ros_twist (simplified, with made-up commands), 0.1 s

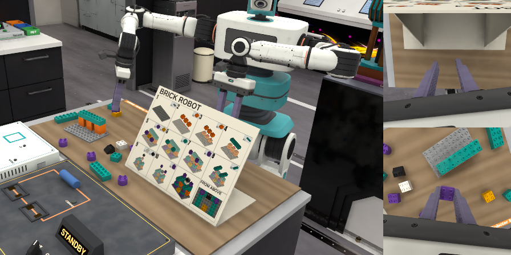R 434 -408 122, 13 -14 -98, -73 -68 0, 31. L 451 70 187, 21 -2 -98, -9 -100 0, 41. Base. Camera 1528 542 748, -79 -43 -44, -51 86 6

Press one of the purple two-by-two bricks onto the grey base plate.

right_twist: {linear: {x: 0.145, y: -0.189, z: -0.007}, angular: {x: -0.03, y: -0.02, z: -1.20}}
right_gripper: {position: 0.015}
left_twist: {linear: {x: 0.000, y: 0.000, z: 0.000}, angular: {x: 0.00, y: 0.00, z: 0.00}}
left_gripper: {position: 0.041}
cmd_vel: {linear: {x: 0.000, y: 0.000}, angular: {z: 0.00}}
